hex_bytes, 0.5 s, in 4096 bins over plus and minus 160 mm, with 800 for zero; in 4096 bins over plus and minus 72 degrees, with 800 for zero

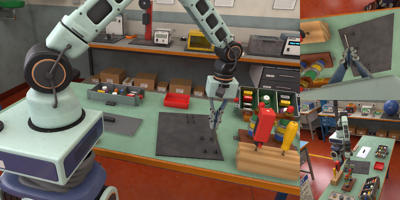R 256 450 708, 0 100 1, -100 0 8, 2. Base. Camera 555, 1 45 89, 100 -3 0

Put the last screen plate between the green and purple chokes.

4D8C366A18027F9833FFF800800800
